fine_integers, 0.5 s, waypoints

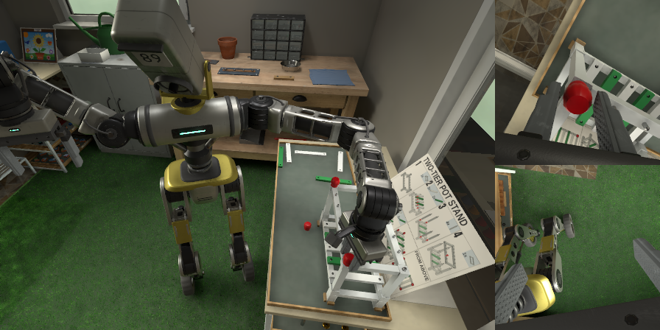R 247 -319 474, 0 0 -100, 0 -100 0, 110. L 500 334 251, 0 0 -100, -100 5 0, 35. Base. Camera 767 19 844, -74 16 -66, 22 97 -1
24704,-31880,47390,-31414,-2,-7,11000,50014,33414,25140,21630,-22755,-52,3495,0,0,0

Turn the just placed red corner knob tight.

24710,-31895,47381,-31412,-2,-7,11000,50015,33375,25131,7654,-30477,-33,0,-1,2,2
